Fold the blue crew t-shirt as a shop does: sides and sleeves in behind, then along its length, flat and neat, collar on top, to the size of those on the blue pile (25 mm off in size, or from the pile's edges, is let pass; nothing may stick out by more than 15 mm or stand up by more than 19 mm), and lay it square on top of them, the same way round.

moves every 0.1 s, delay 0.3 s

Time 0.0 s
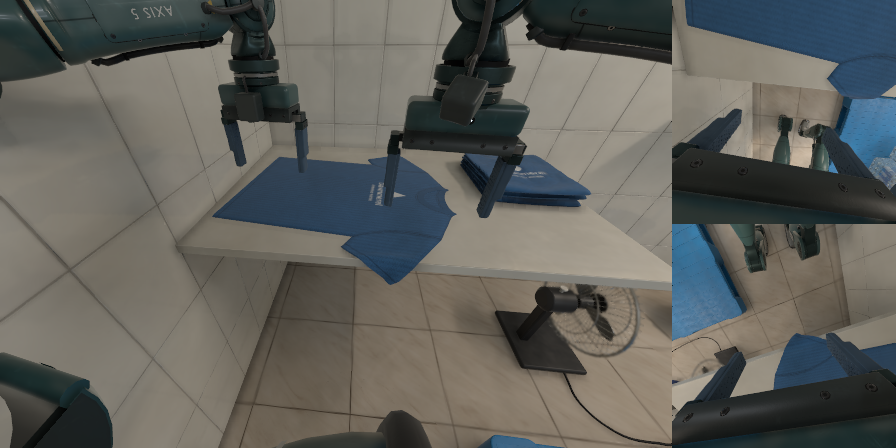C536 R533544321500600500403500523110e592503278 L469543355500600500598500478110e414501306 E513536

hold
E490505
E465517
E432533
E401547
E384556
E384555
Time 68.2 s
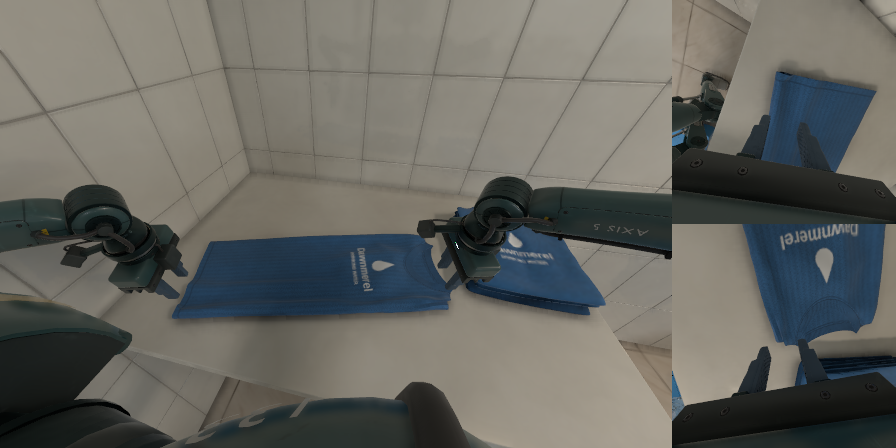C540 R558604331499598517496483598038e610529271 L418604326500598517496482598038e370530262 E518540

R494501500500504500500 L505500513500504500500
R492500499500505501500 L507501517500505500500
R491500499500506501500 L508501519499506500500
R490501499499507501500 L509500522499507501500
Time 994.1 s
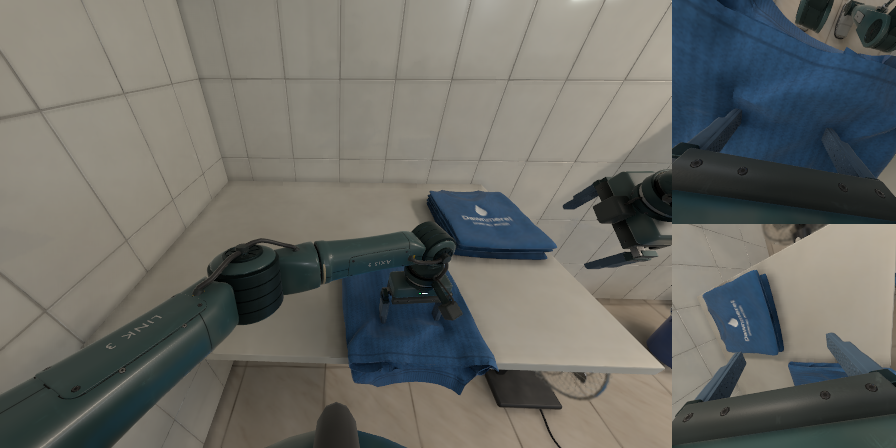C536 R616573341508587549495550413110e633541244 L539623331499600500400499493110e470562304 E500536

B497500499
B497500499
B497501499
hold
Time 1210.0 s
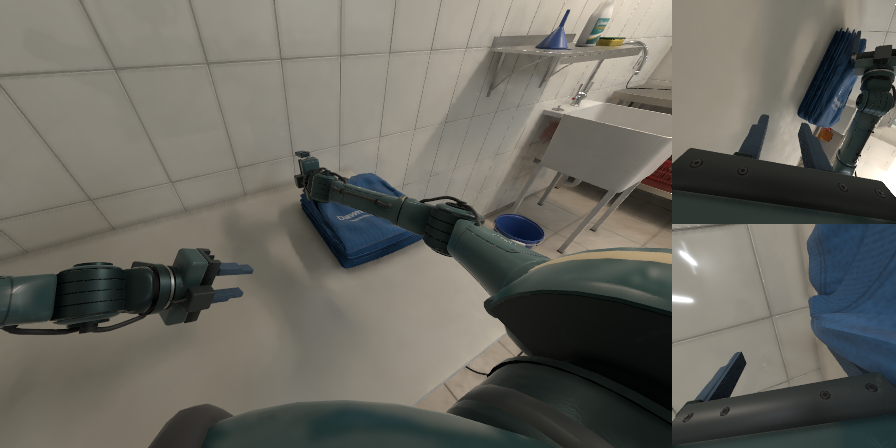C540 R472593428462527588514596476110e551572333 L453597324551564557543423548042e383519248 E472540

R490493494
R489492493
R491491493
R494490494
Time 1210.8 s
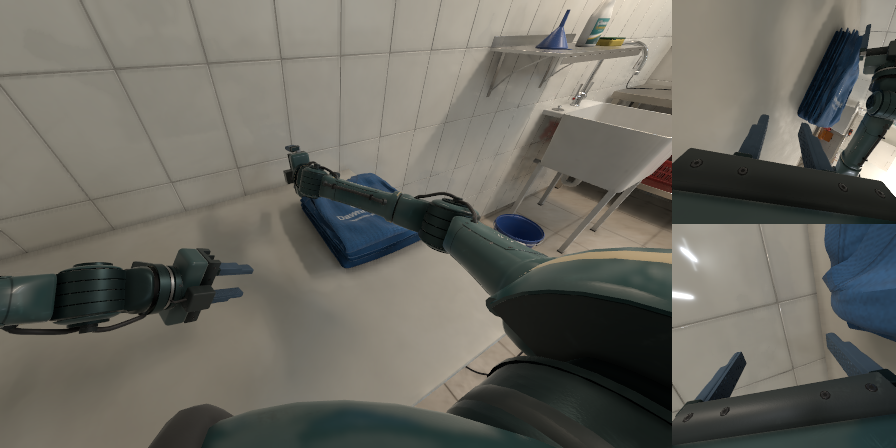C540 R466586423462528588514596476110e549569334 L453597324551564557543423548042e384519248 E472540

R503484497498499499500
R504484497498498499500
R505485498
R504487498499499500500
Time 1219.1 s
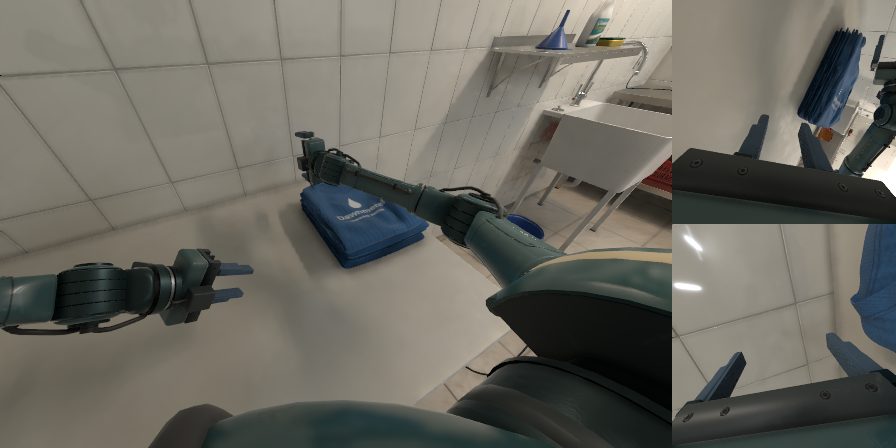C540 R474576425454523586511597479110e559566334 L453597324551564557543423547042e383519248 E472540

R503494502498500499500
R502497502
R501498501
hold
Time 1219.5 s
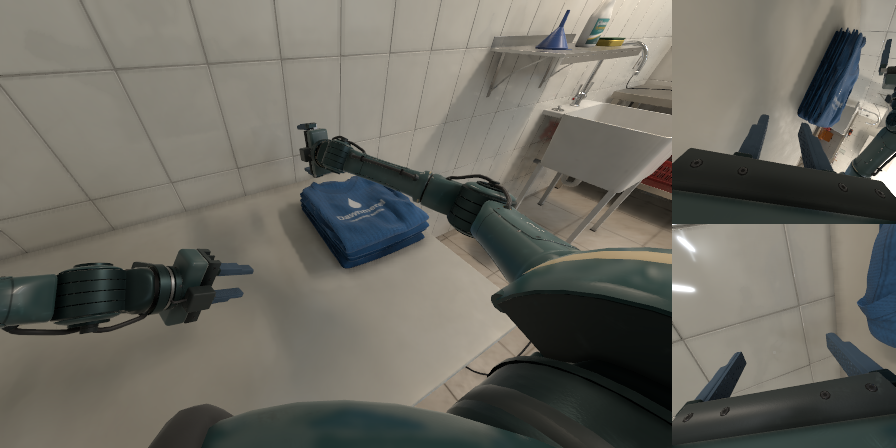C540 R476572426454527585513596476110e561562335 L453597324551564557543423548042e383519248 E472540

hold
R500504498502499501500
R500509496503499502500
R500514496504500502500
R499516496506500503500
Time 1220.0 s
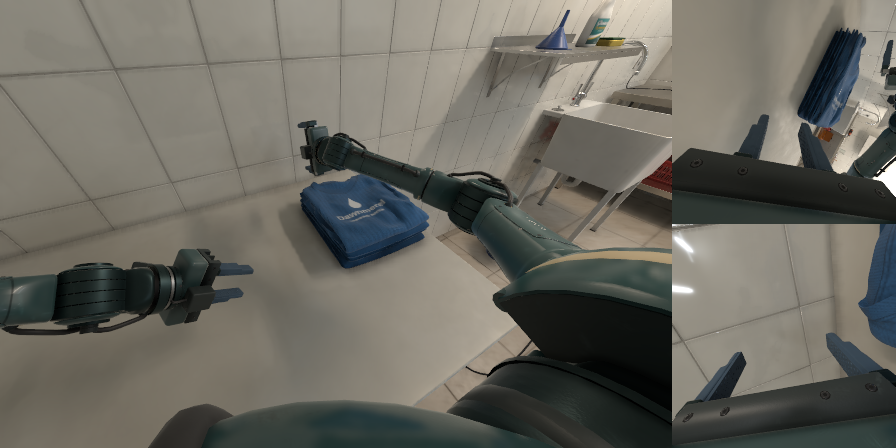C540 R476572426454527585513596476110e561562335 L453597324551564557543423548042e383519248 E472540

R498518496506500504500
R499519498506500503500
R500520499504500502500
R501520499502500501500
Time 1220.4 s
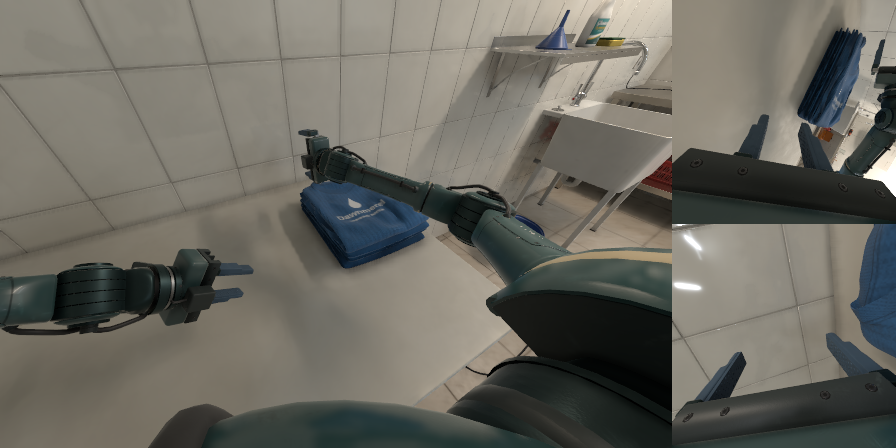C540 R476578424453519586509598483110e562571332 L453597324551564557543423548042e383519248 E472540

R500516500
R500512500
R500506500
hold
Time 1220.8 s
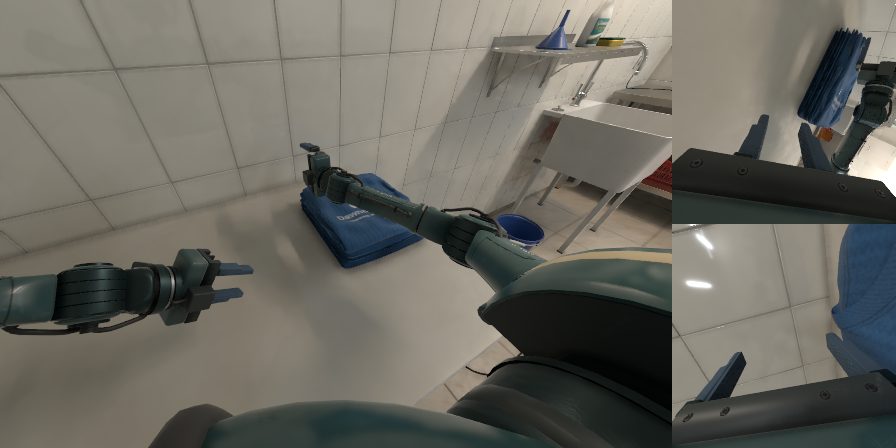C540 R476587424452514587507599488110e560578329 L453597324551564557543423548042e383519248 E472540

hold
hold
R500502500
R500504500500501500500
R500505500
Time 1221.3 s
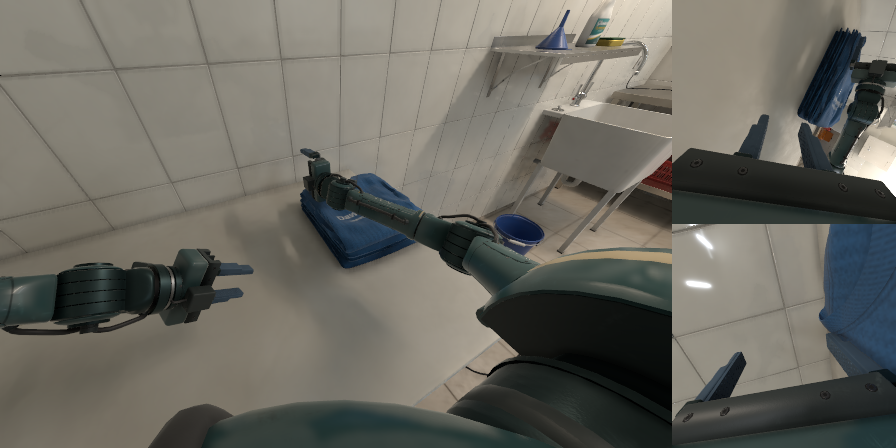C540 R476589424452514587507599488110e559579328 L453597324551564557543423548042e383519248 E472540

R500505500
R500505501
R500505501
R500506500
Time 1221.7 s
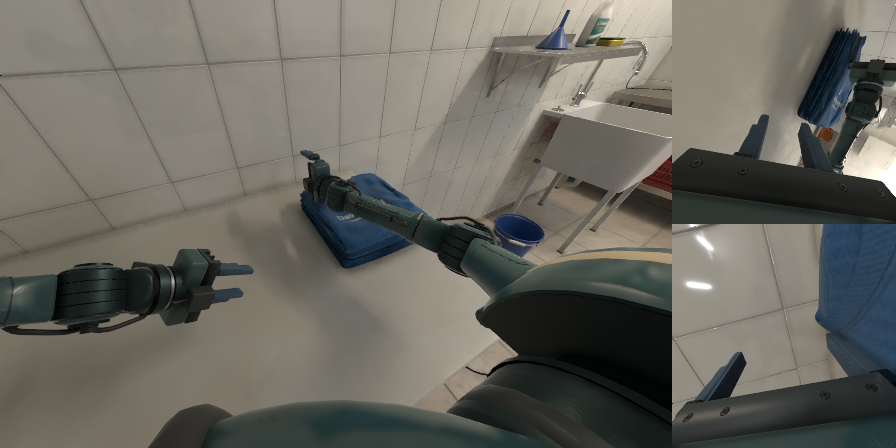C540 R476591424453514587507599488110e559580328 L453597324551564557543423548042e383519248 E472540

R500507500
R500508500
R499510500
R500501501
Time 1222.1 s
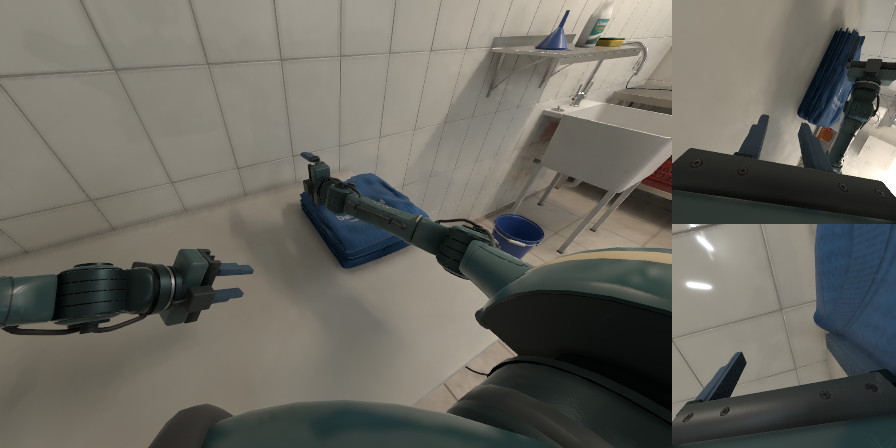C540 R476592424453513587506599488109e558581328 L453597324551564557543423547042e383520248 E472540

hold
hold
R500502500
hold
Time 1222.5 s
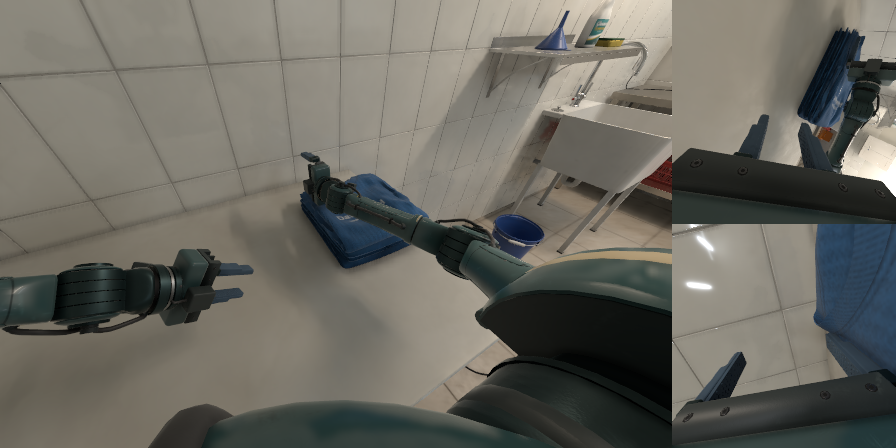C540 R476592424453514587507599488109e558580328 L453597324551564557543423548042e383520248 E472540

hold
R500497500
R500492500
R500487500
R500484501
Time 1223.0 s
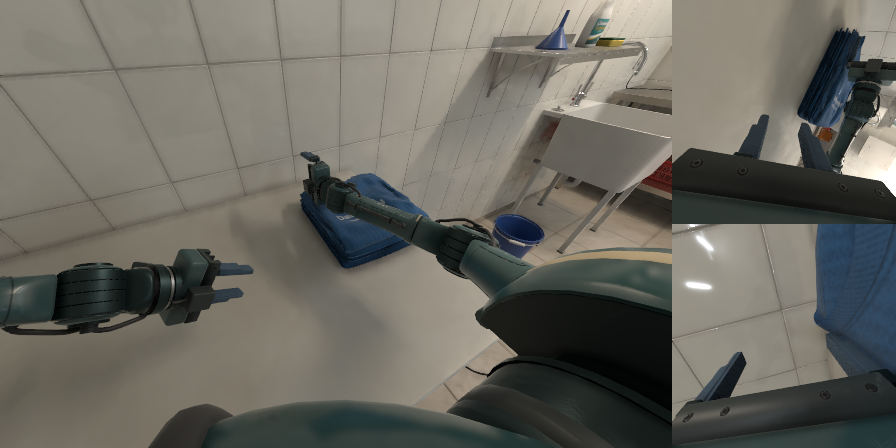C540 R476591424453514587507599488109e558580328 L453597324551564557543423547042e383519248 E472540

R500487504
R501492508
R503494517
R503495524
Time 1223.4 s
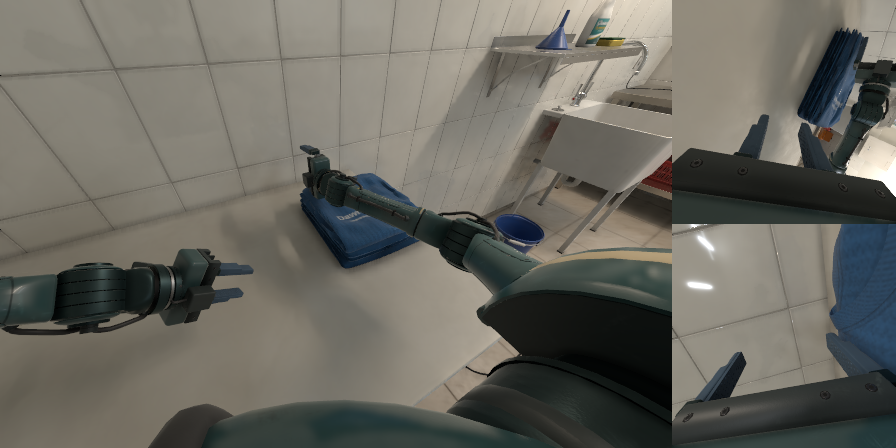C540 R476585425453514587507599488110e559577330 L453597324551564557543423547042e383519248 E472540

R503497521
R502500514
R501506506
R500512502
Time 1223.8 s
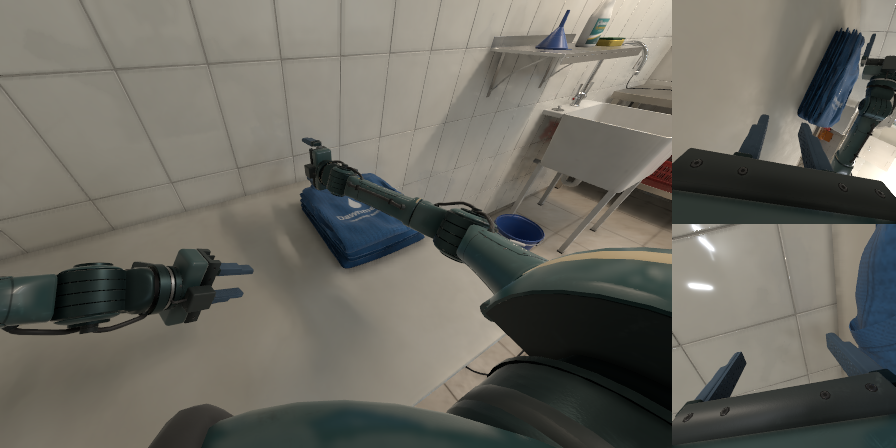C540 R477583433453514587506599488110e555573332 L453597324551564557543423548042e383519248 E472540

R500515500
R501513500
R500508500
R500502500
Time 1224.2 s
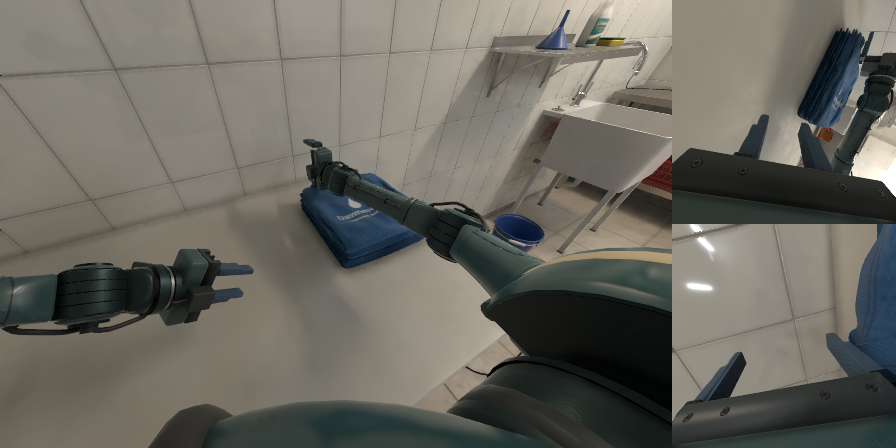C540 R477587435453514587506599488110e553575331 L453597324551564557543423548042e383519248 E472540

hold
hold
hold
R500501500
R500502500
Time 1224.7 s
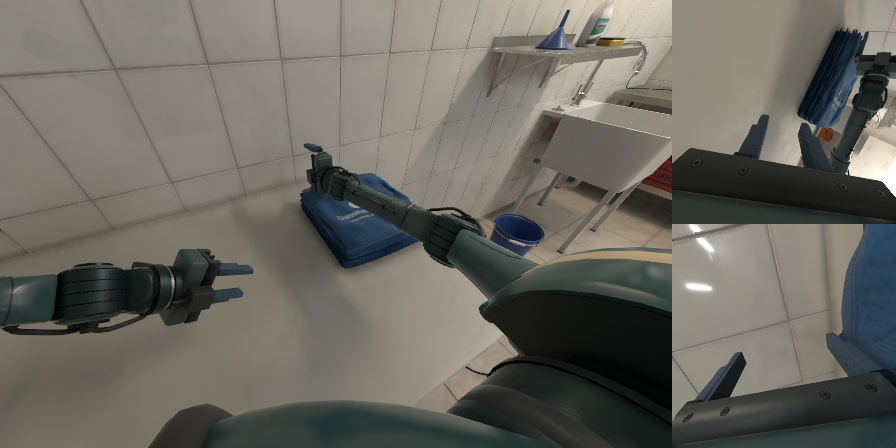C540 R477589435453514587506599488110e552576331 L453597324551564557543423548042e383519248 E472540

R500504500
R500505500
R500505500
R500504500
R500504500
